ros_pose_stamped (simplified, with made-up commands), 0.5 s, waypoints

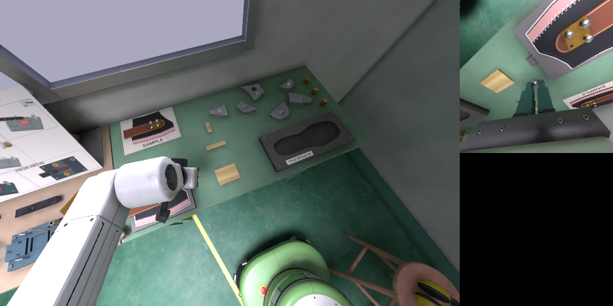R 661 245 82, 27 -13 -95, 42 91 0, 11. Base. Head -22 67. Camera 496 173 553, 36 -15 -92, -38 -93 0
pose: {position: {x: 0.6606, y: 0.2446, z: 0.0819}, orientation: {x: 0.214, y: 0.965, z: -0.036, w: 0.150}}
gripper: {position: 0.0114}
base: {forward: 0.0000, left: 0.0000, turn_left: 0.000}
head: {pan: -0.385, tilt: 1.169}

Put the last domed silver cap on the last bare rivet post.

pose: {position: {x: 0.6565, y: 0.3310, z: 0.0724}, orientation: {x: 0.296, y: 0.942, z: -0.045, w: 0.151}}
gripper: {position: 0.0002}
head: {pan: -0.384, tilt: 1.168}
